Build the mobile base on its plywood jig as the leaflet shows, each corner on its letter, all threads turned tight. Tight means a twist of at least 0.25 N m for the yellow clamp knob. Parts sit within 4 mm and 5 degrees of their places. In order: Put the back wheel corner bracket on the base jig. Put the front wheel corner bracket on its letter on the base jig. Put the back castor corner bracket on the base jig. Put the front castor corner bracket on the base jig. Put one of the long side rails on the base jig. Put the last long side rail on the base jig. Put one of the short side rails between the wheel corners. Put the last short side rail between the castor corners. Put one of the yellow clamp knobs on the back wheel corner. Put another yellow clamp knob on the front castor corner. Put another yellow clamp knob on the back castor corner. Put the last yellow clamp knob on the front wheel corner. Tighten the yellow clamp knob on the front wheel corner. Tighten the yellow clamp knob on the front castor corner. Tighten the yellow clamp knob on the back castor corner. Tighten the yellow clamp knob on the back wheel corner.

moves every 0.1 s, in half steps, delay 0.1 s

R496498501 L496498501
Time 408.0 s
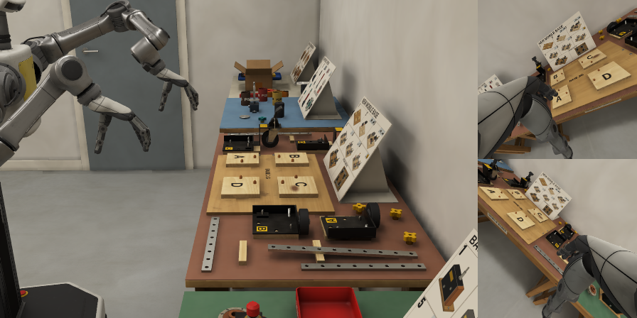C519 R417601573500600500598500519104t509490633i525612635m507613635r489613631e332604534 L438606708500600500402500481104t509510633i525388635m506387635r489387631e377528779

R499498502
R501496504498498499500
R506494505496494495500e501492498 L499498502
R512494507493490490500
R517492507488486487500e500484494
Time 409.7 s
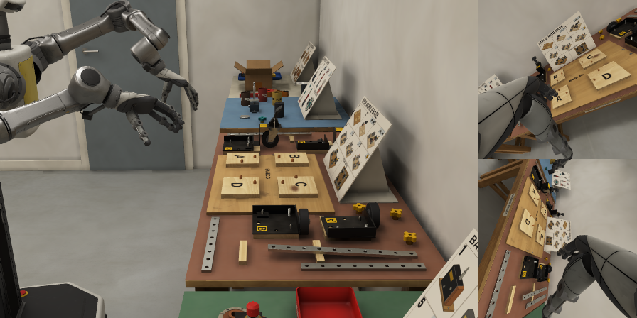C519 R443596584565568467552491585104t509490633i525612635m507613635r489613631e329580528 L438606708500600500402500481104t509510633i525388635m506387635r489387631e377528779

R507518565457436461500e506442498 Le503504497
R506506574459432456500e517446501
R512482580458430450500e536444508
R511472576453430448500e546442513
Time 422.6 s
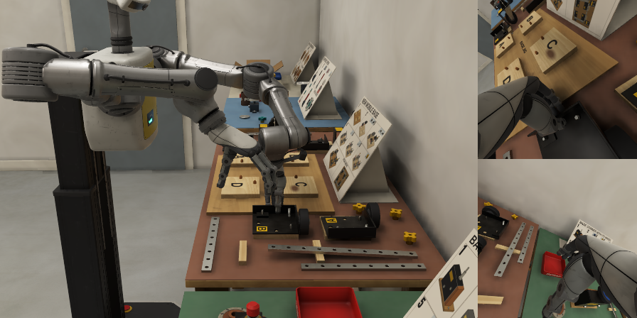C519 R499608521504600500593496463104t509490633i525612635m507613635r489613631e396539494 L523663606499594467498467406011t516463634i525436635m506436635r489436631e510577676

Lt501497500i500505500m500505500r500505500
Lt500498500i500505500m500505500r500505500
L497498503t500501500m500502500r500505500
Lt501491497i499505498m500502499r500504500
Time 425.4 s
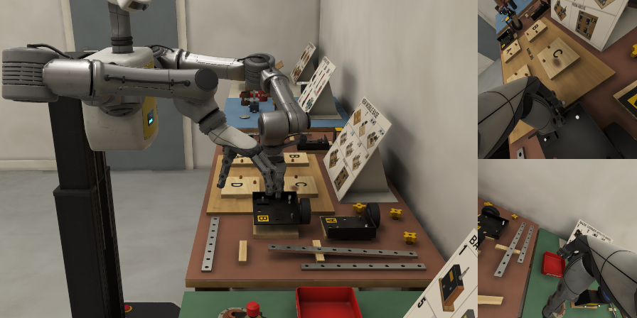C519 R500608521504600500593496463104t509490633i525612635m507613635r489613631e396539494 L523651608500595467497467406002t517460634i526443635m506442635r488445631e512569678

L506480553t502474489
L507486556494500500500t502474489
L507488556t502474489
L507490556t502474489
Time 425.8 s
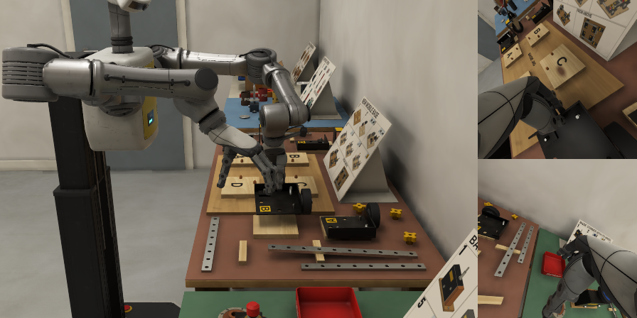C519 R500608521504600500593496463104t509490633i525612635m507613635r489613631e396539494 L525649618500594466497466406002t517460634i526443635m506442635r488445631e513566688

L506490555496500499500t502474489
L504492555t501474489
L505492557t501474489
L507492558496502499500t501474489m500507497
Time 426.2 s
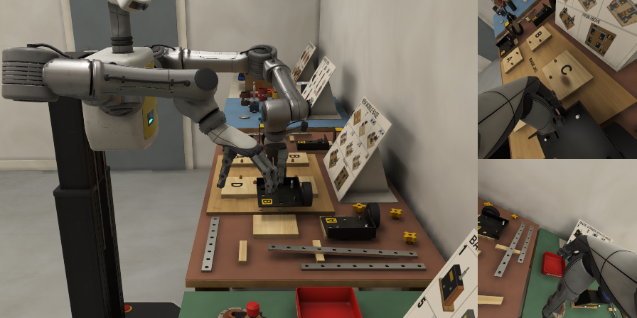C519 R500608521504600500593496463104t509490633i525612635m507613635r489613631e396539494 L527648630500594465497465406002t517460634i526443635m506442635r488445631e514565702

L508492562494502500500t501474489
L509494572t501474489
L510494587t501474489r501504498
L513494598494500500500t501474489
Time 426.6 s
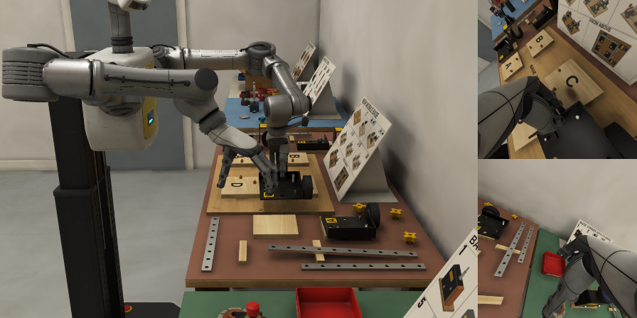C519 R500608521504600500593496463104t509490633i525612635m507613635r489613631e396539494 L529648642499593464496464407002t517460634i526443635m507442635r488445631e514563712

L515494604493500498500t501474489
L514494607493502498500t501474489r500503499
L513494605t501474489
L513494605t501474489
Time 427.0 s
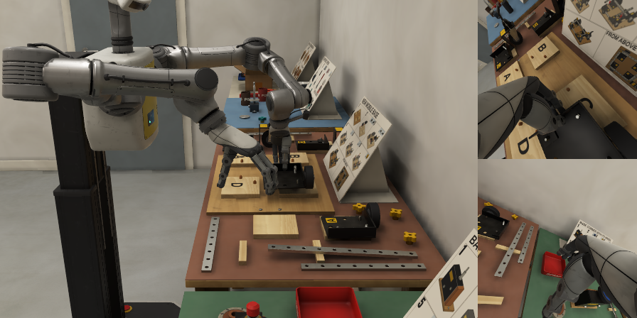C519 R500608521504600500593496463104t509490633i525612635m507613635r489613631e396539494 L533648666500592462495462408002t517460634i526443635m507441635r489445631e508561736

L515494604494500500500t501474489r500504498e461486579
L516494606t501474489
L514494607493500498500t502474489
L514494607493502498500t502474489
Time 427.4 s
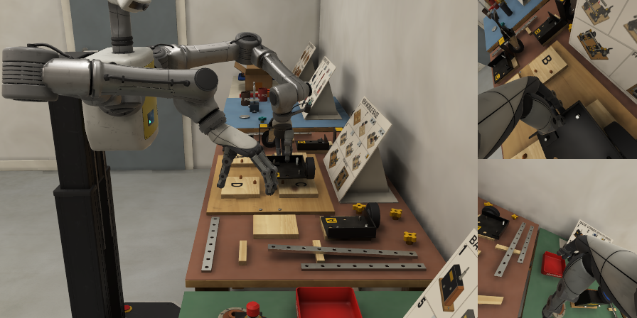C519 R500608521504600500593496463104t509490633i525612635m507613635r489613631e396539494 L537648684499592461495461408002t517460634i526442635m507442635r489445631e502559748

L513494605t502474489r500503499
L515494604t502474489
L514494600495500497500t502474489
L513494598493500498500t502474489
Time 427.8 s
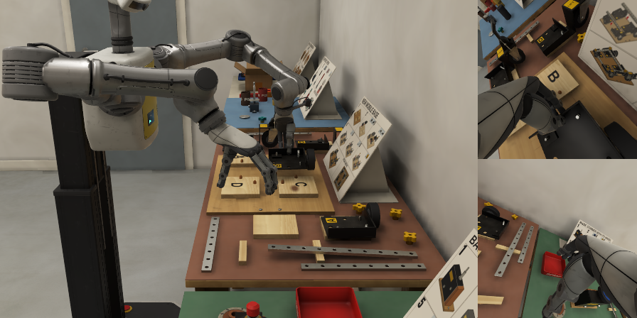C519 R500608521504600500593496463104t509490633i525612635m507613635r489613631e396539494 L540649706499591459494459409002t517460634i526442635m507441635r489445631e491558763

L512494586t502474489
L507494571t502474489
L507494558495500497500t502474489
L506494555t502474489e480494517
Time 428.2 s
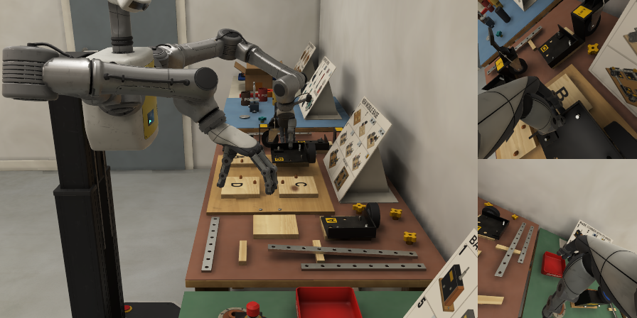C519 R500608521504600500593496463104t509490633i525612635m507613635r489613631e396539494 L543649722500591457494458410002t517460634i526442635m507441635r489445631e483557772

L506494555496502499500t502474489r500504498
L506494555496502499500t502474489
L504498555t502474489
L504500555495500497500t502474489
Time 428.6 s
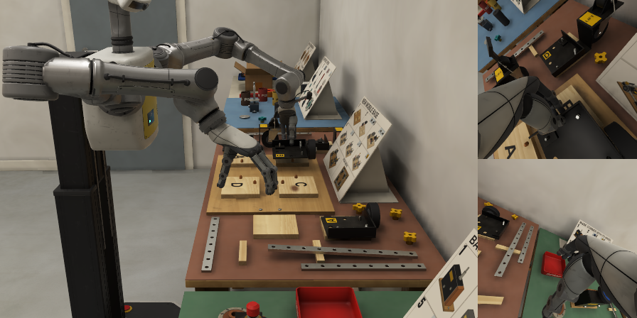C519 R500608521504600500593496463104t509490633i525612635m507613635r489613631e396539494 L545649733499590457493457410002t517460634i526442635m507441635r489445631e478556776

L506500555t502474489r500503499
L506502555495500497500t502474489
L505508544t502474489
L504514532496500499500t502474489
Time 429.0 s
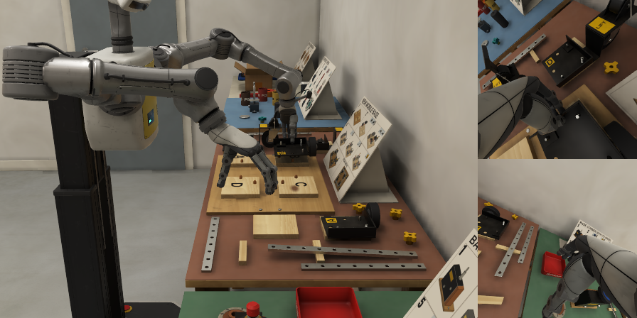C519 R500608521504600500593496463104t509490633i525612635m507613635r489613631e396539494 L547651745500590456492456411002t517460634i526442635m507441635r489445631e474557779

L501512518t502474489
Lt502474489
Lt502474489
Lt502474489
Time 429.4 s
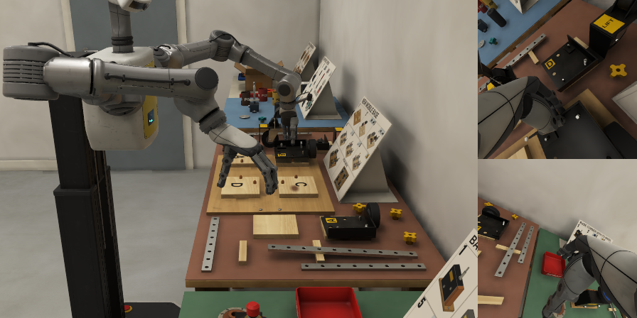C519 R500608521504600500593496463104t509490633i525612635m507613635r489613631e396539494 L547654748500589455492455411002t517460634i526442635m507441635r489445631e474559779

Lt502474489
Lt502474489
Lt502474489
Lt502474489r500504498
L496492499496500499500t502474489
L498492499494500502500t502474489
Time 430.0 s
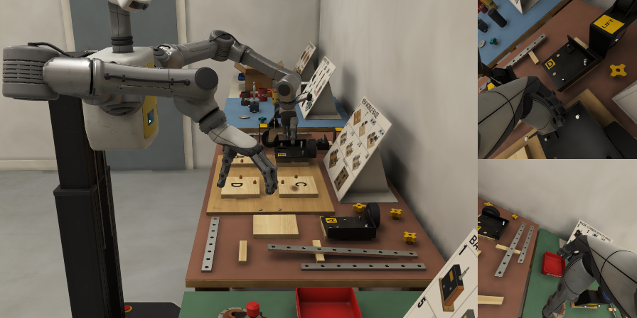C519 R500608521504600500593496463104t509490633i525612635m507613635r489613631e396539494 L547654748500590455492456411002t517460634i526442635m507441635r489445631e474559779

L499490496495498504500t502474489
L498494494t502474489r500503499
L498498494497500503500t502474489
L497504497t502474489i496514494
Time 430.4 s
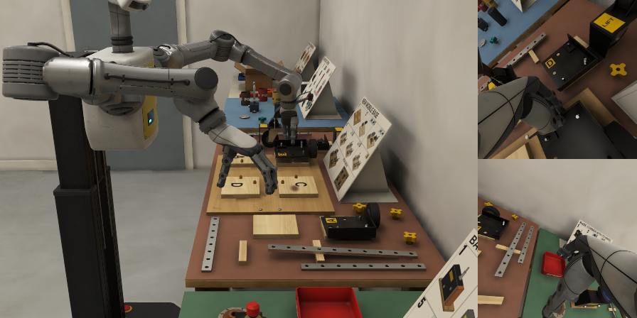C519 R500608521504600500593496463104t509490633i525612635m507613635r489613631e396539494 L547654747498589455494455411002t517460634i526442635m507441635r489445631e475560779

L498508499t502474489r500504498
L496510501t502474489
L496508501t502474489
L496508501t502474489r500502499
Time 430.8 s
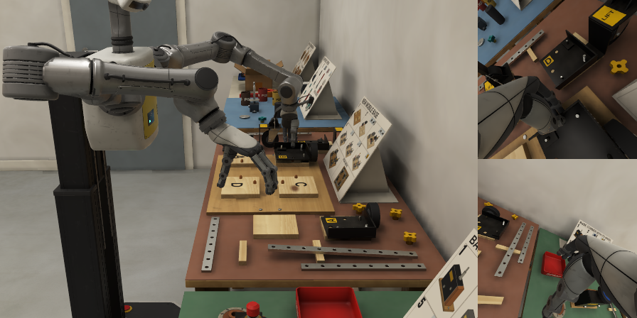C519 R500608521504600500593496463104t509490633i525612635m507613635r489613631e396539494 L547657747497589455494455411002t517460634i524442635m507441635r489446631e476561778

L498508499t502474489
L498504499t502474489
Lt502475489
Lt502475489
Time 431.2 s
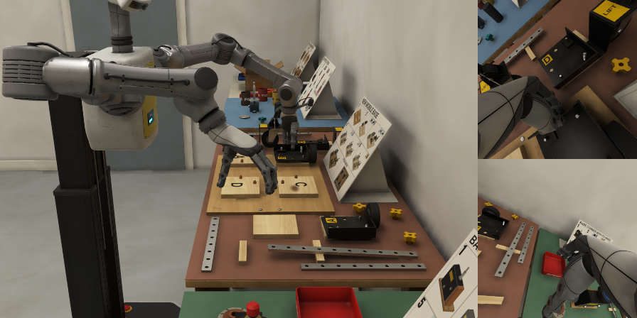C519 R499608521504600500593496463104t509490633i525612635m507613635r489613631e396539494 L547659747497589455494454411002t517460634i524442635m507441635r489445631e476562778

Lt502474489i498514494m499508496
Lt502475489
Lt502475489
Lt501475489
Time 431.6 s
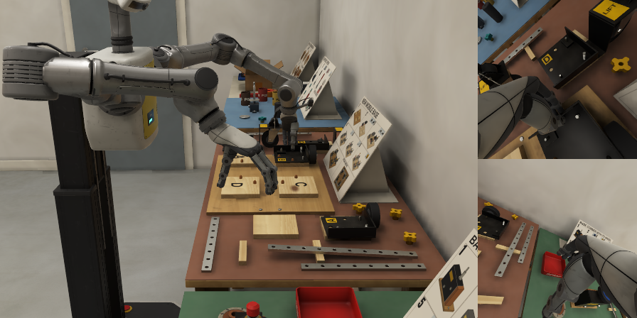C519 R500608521504600500593496463104t509490633i525612635m507613635r489613631e396539494 L547660747498589455494455411002t517460634i524442635m506441635r489445631e476562778

Lt501475489
Lt501475489
L498500499501500502500t500487495i499507497m500504498r500501499
Lt500499500i500501500m500501500r500500501
L498500499t500501500i500499500m500499500r500499500
Li500499500m500498500r500499500
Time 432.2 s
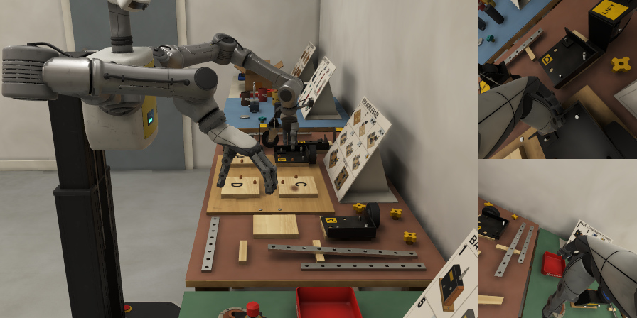C519 R499608521504600500593496463104t509490633i525612635m507613635r489613631e396539494 L547660747497590456494456410003t517461634i524442635m506441635r489445631e477562777

Li500499500r500499499
Lt500501500i500499500m500498500r500498500
Lt499504500i500495500m500495501r500495500
Lt499509500i500489500m500491501r500486500
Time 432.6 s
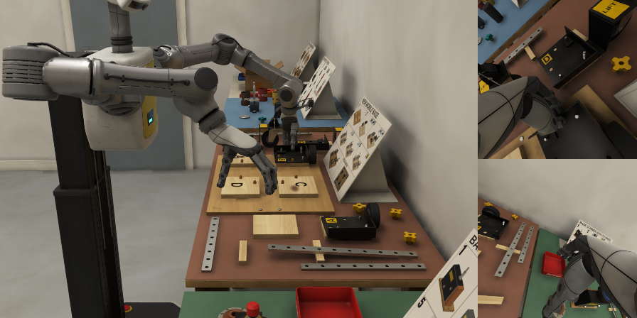C519 R500608521504600500593496463104t509490633i525612635m507613635r489613631e396539494 L547660747497589455494455411007t516462634i524439635m506439635r489443631e477563778

Li500487499m500491500r500490500
Lt499504500i501493500r500490501
Li501499500
hold
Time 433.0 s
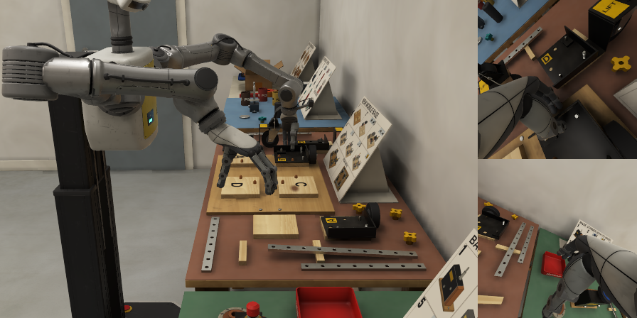C519 R499608521504600500593496463104t509490633i525612635m507613635r489613631e396539494 L547660746497589455494455411025t515470634i524427635m506429635r489430631e477563778

L498494501r500499500
L498486501
L498474501
L498462501
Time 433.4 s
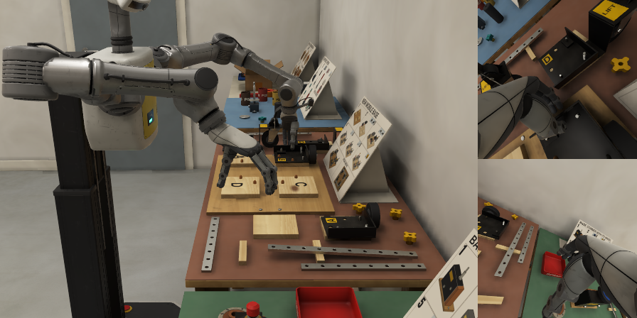C519 R500608521504600500593496463104t509490633i525612635m507613635r489613631e396539494 L547658747497589455494455411024t515470634i525429635m506429635r489428632e476562778

L498460501
L498466501
L498478501
hold
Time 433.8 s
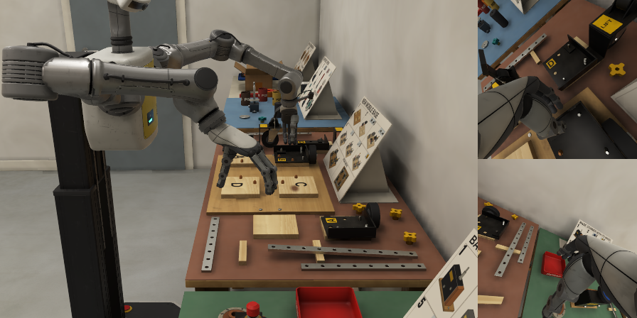C519 R499608521504600500593496463104t509490633i525612635m507613635r489613631e396539494 L547651747497589455494455411024t515470634i525429635m506429635r489428631e474558779

hold
hold
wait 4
L498500499
hold
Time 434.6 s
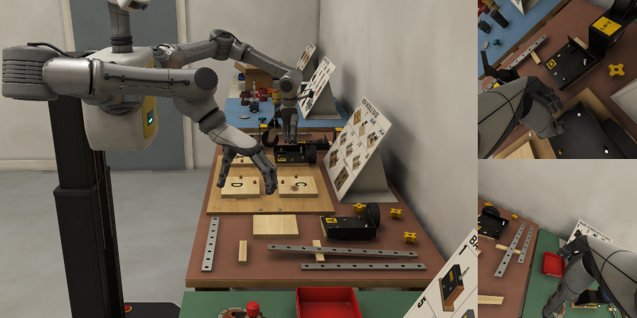C519 R499608521504600500593496463104t509490633i525612635m507613635r489613631e396539494 L547651747497589455494455411024t515470634i525429635m506429635r489428631e474558779

L498498499
hold
hold
R508504506502504499500t500501500i500498500m500498500r500498500 L498488501
R521510514504510501500t501505501i500495501m500495500r500495500 L496474501
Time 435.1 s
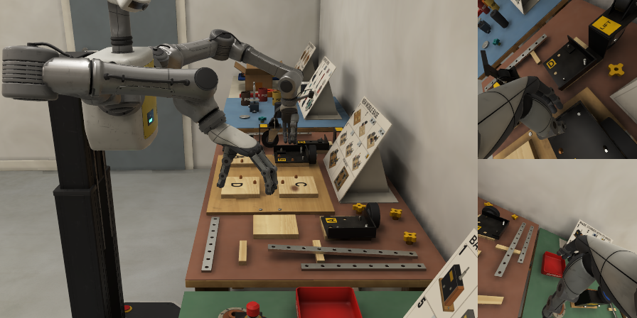C519 R499608521504600500593496463104t509490633i525612635m507613635r489613631e396539494 L547651746497589455494455411024t515470634i525429635m506429635r489428631e475558779

R544518526507520502500t501508501i500492500m500492500r500492500 L484452503503498497500
R562526538509528501500t502510500i500491500m500490500r500490500 L471436507509498495500
R577532548509536501500t502510500i500490500m500489500r500489500 L453426512515498493500
R585536552511540503500t502510500i500490500m500489500r500489500 L440430516519498492500e451448519
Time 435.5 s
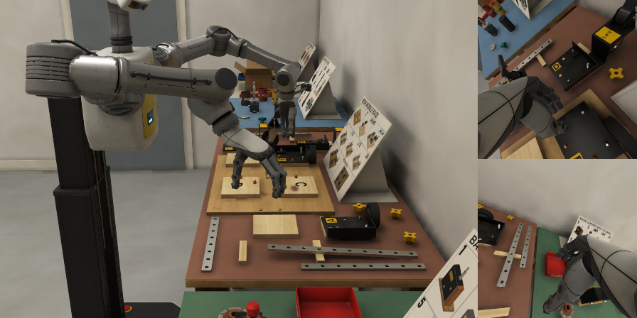C519 R508612526503600504587499451090t510498634i525603636m506605635r489605631e412537493 L544642747499591458494458410024t515470634i525429635m506429635r489428631e470553781

R588538555512542505500t502510500i500489500m500489500r500489500 L431434519520498492500
R588538555512540505500t502510500i500489500m500489500r500489500 L426436518523500493500
R588538555512540505500t502511500i500489500m500489500r500489500e649508551 L420438520525498492500
R588538555511540507500t502510500i500489500m500489500r500489500e638516556 L417440521524498491500
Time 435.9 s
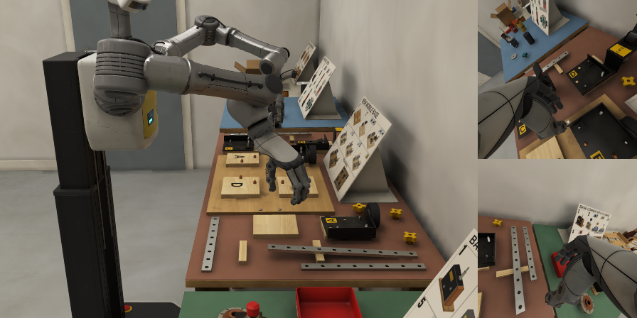C519 R526620537502599512570507429064t512511634i525590636m506591635r489591631e444537497 L532629751506596471493471404024t515470634i525429635m506429635r489428631e459543786

R590538554511540507500t502510500i500489500m500489500r500489500e630524563 L413440522526498490500
R587538553511540507500t501509500i500489500m500489500r500489500 L413440522526498490500
R585536552511540507500t501509500i500495500m500495500r500495500 L418442519526496490500
R582536548511536507500t501507500i500495500m500495500r500495500 L426450516523496493500
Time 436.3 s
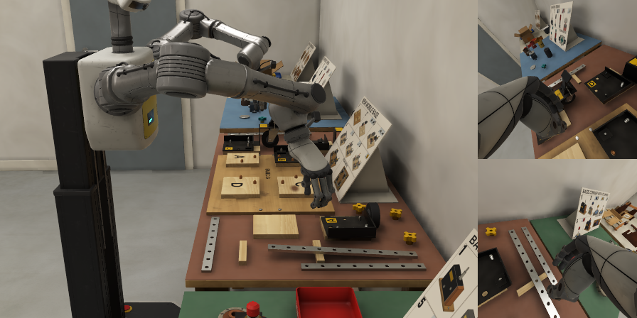C519 R545628548501598520546517413038t514523634i525576636m506577635r489577631e470542509 L515617757514598489493490401024t515470634i525429635m506429635r489428631e444538790

R577536546511534507500t500503500m500497500 L443462513517498495500
R571536541509532508500t500499500i500499500m500499500 L463476509511500497500
R564540539509530508500t500504499i500496499m500498499 L482486503
R561546536509526508500t500501500i500499500m500499500 L492494500
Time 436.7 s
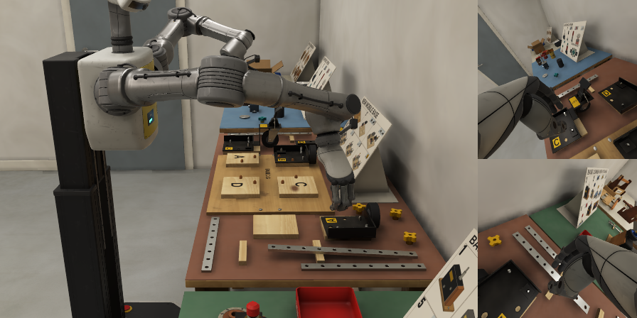C519 R562636558500596527521526406028t515528634i525572636m506572635r489572631e488550523 L504609760520598501494503400024t515470634i525429635m506429635r489428631e434536791

R553554530506522506500i500498500
R543560525506518505500t500505499i500497499m500498500
R523552514502512501500t500501500i500501500m501500500
R507538504m500501500
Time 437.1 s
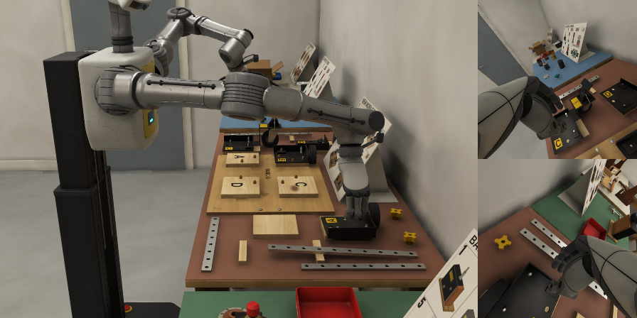C519 R573647565499595532503532405024t515530634i525569635m506571635r489572631e499562537 L503609760519598502494503400024t515470634i525429635m506429635r489428631e433536791

R499518498m500501500
hold
hold
hold
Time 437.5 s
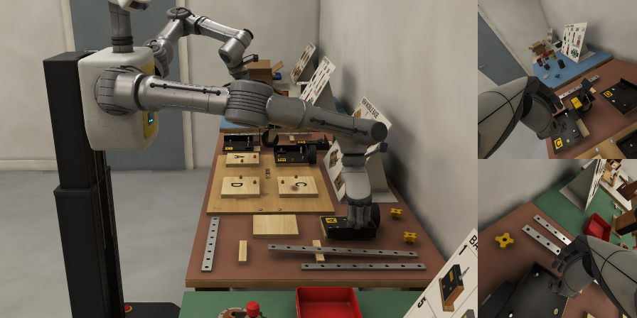C519 R575652566500595532501532405024t515531634i525571635m507571635r489572631e501566539 L503608760519598502494503400024t515470634i525429635m506429635r489428631e433536791

hold
hold
R497500497
R496500495 L497496497
hold
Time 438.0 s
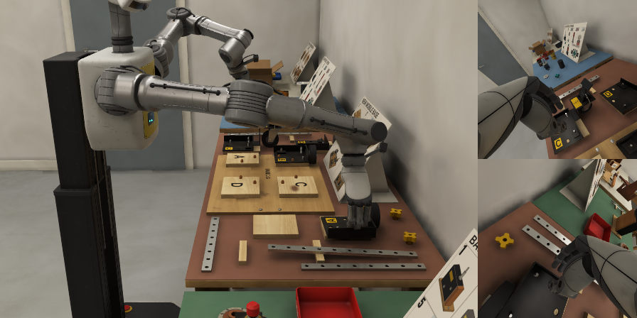C519 R575652566500595532501532405024t515531634i525571635m507571635r489572631e500566539 L503608760519598502494503400024t515470634i525429635m506429635r489428631e433536791

R499498496
hold
R498498499
R496500499
R495508497
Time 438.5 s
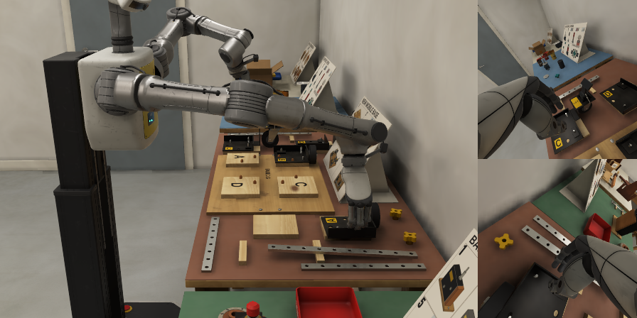C519 R575652566500595532501532405024t515531634i525571635m507571635r489572631e500566539 L503608760519598502494503400024t515470634i525429635m506429635r489428631e433536791

R496518495502502499500
R496530495
R497536497
R496534499
